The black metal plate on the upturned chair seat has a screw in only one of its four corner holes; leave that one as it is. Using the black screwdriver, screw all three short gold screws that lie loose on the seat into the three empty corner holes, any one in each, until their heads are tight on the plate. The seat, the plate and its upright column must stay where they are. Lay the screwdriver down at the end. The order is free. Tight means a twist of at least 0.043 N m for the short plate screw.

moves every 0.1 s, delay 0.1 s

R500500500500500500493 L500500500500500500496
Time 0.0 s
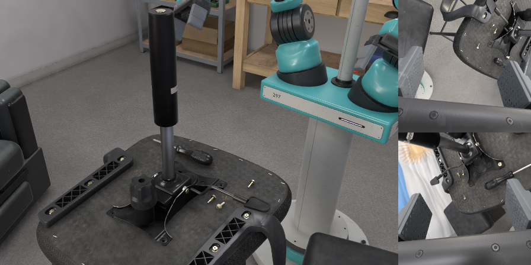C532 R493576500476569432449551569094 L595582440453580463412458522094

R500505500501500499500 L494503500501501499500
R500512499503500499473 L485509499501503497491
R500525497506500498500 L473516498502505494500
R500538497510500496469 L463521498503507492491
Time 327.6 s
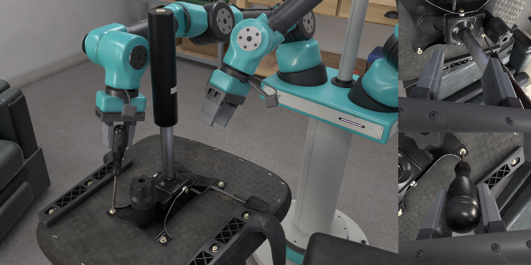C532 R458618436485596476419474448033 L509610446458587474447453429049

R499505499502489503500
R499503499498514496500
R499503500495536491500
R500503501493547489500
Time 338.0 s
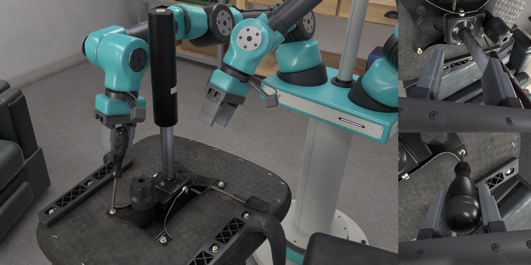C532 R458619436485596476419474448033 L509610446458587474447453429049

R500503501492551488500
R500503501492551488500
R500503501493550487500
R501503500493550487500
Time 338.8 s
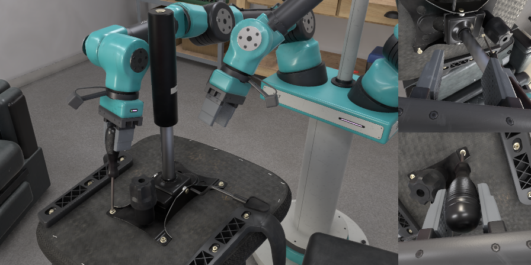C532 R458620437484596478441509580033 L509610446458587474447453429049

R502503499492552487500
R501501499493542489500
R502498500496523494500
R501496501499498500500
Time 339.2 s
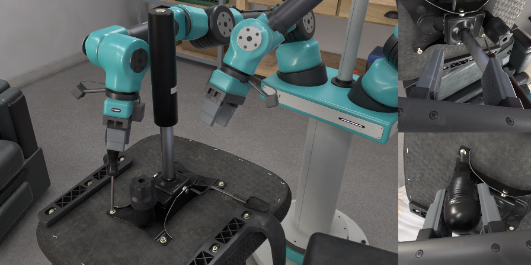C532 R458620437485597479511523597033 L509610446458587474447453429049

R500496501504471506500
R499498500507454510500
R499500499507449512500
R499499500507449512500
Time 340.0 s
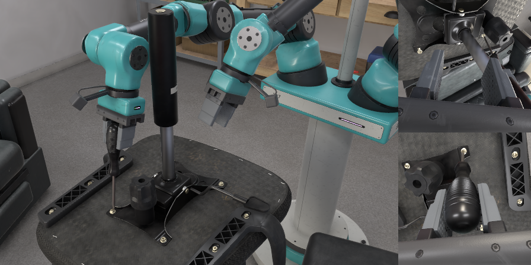C532 R458619437485596477416500554033 L509610446458587474447453429049

R500499499507450512500
R500499499507451512500
R500500499507451512500
R501500499508450512500
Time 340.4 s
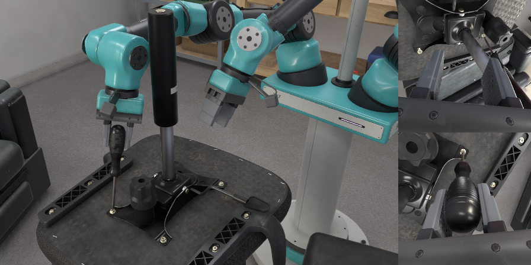C532 R458619436485596476403480483033 L509610446458587474447453429049

R501500499507452511500
R500502499505467507500
R499505499
R499505499498514497500
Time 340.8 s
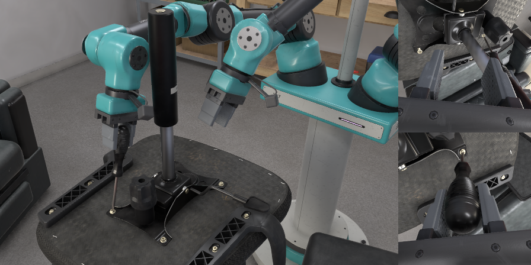C532 R458619436486596476438472427033 L509610446458587474447453429049

R500503500495537491500
R499503501493547489500
R500503501493550488500
R500503501493551487500
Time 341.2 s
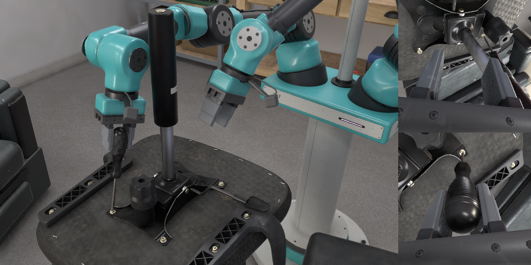C532 R458620436485596476411476460033 L509610446458587474447453429049

R500503501493551487500
R501503501492551488500
R501503501493550488500
R501503501493550487500
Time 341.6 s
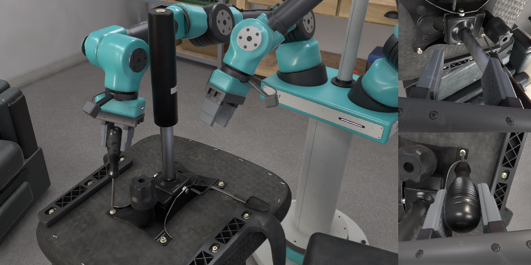C532 R457620436484596477406493534033 L509610446458587474447453429049

R501503500492551487500
R502503500492551487500
R502503500492551487500
R502502499492551487500
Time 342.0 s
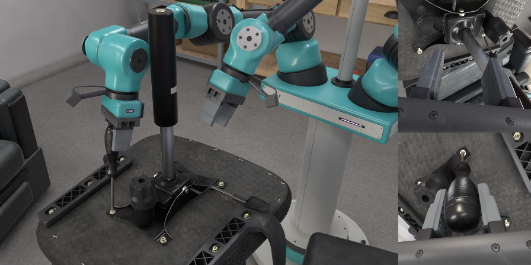C532 R458620437484596478456513589033 L509610446458587474447453429049

R502501499493546488500
R502498500495526493500
R501496501499502499500
R500496500503475505500
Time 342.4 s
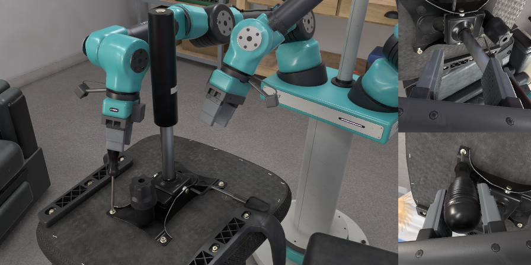C532 R458620437485597478517524596033 L509610446458587474447453429049

R499499500506457510500
R499499500507450512500
R499499499508449512500
R499500499508449512500
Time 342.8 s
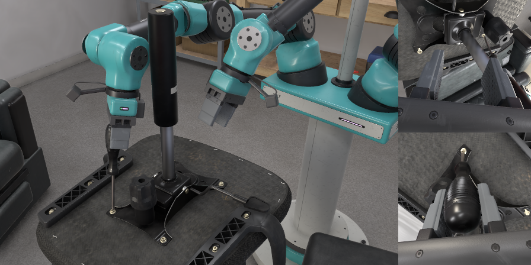C532 R458619437485596478463516591033 L509610446458587474447453429049

R499499499507450512500
R500499500507451512500
R500500499507450512500
R500499499507450511500
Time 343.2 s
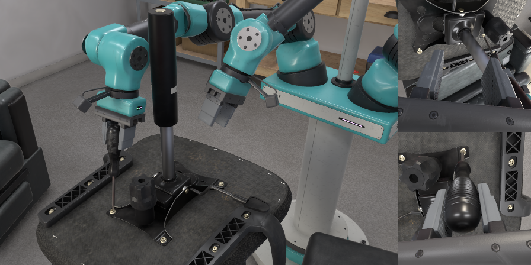C532 R458619437484596477409495541033 L509610446458587474447453429049

R500500499507451511500
R500499499507451512500
R500499499507451512500
R501500499507450512500
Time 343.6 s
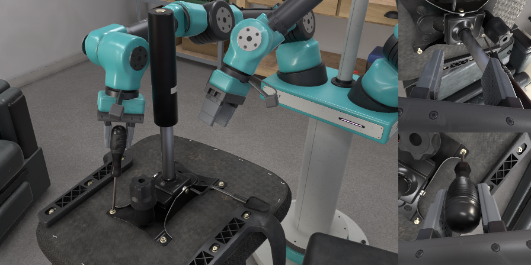C532 R458619436485596476408478469033 L509610446458587474447453429049

R500502499505464508500
R499504499503484504500
R500505499
R500502500500500500500
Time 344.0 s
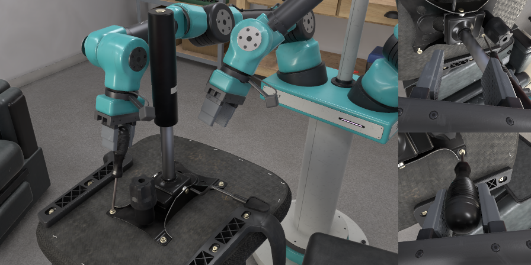C532 R458620436485596476439472426033 L509610446458587474447453429049

hold
hold
R500502500500504499500
R500503500497521495500
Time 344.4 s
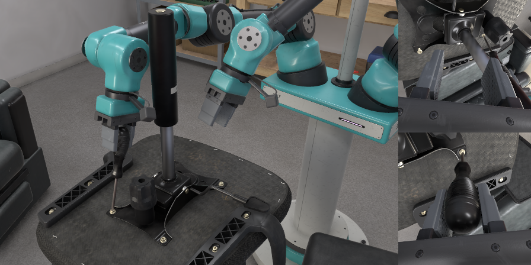C532 R458620436485596476440472425033 L509610446458587474447453429049

R499504500494539491500
R499504500493548488500
R499505500493550488500
R500505500493544489500
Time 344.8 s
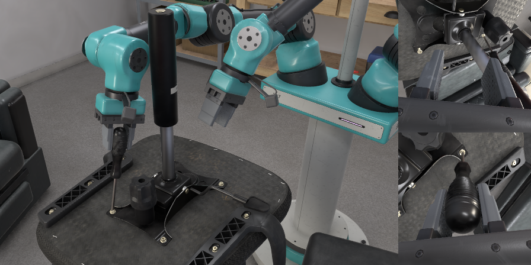C532 R458620436485596476410477464033 L509610446458587474447453429049

R500505500495532492500
R500505500497522494500
R501504500498518495500
R501505500497517495500
